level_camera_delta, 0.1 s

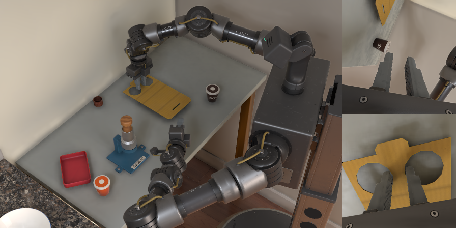R -150 1430 1551, 0 100 0, 64 0 77, 22. L 17 1346 1240, 14 17 98, -10 -98 18, 20. Camera 1465, -1 72 69, 100 2 0

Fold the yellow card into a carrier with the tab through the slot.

R520475492500507500499 L500500500500500500500
